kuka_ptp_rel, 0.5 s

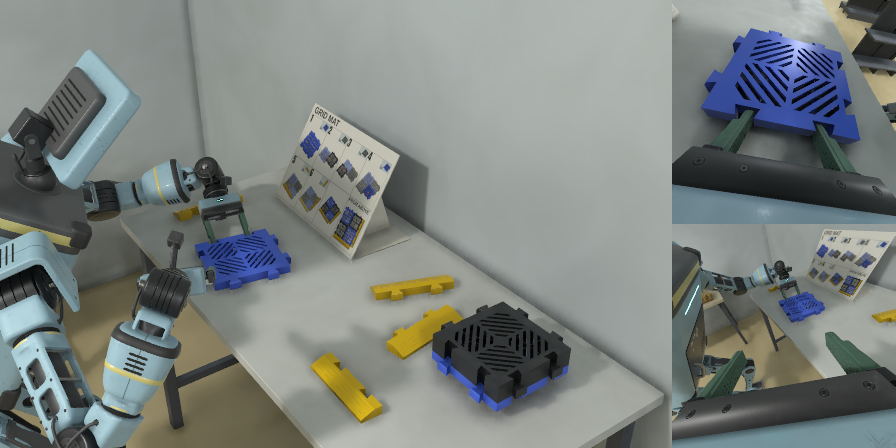R joints 47 59 27 126 -54 89 -29, 364 -293 1089, 21 87 -45, 98 -21 6, 110. L joints 66 41 -23 81 -81 86 -71, 560 255 815, 6 -81 -59, -100 -7 0, 83. Torso joints 353. Base. Camera 243 -1636 1978, 27 82 -51, 95 -33 -3

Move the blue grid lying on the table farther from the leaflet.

R: PTP_REL {A1 -0.03, A2 -0.02, A3 0.07, A4 0.02, A5 0.01, A6 0.03, A7 0.01}
L: PTP_REL {A1 0.26, A2 0.25, A3 0.08, A4 0.56, A5 0.21, A6 0.19, A7 0.67}
L: GRIP(59.9)
